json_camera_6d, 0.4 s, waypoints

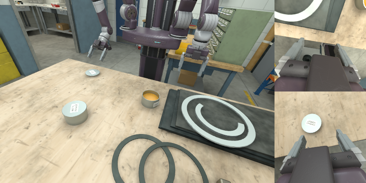R -295 -237 888, -35 93 -13, -91 -30 29, 94. L 275 -109 660, -8 80 60, -93 -27 23, 94. Camera 434, 8 -80 -59
{"right": {"position": [-0.295, -0.237, 0.888], "rotation": [-0.229, -0.214, -0.950, -0.910, -0.300, 0.287], "gripper": 0.094}, "left": {"position": [0.275, -0.109, 0.660], "rotation": [-0.347, 0.537, -0.769, -0.934, -0.271, 0.233], "gripper": 0.094}}

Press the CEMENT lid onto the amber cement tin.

{"right": {"position": [-0.283, -0.188, 0.848], "rotation": [-0.211, -0.209, -0.955, -0.915, -0.302, 0.268], "gripper": 0.094}, "left": {"position": [0.275, -0.109, 0.660], "rotation": [-0.347, 0.537, -0.769, -0.934, -0.271, 0.232], "gripper": 0.094}}
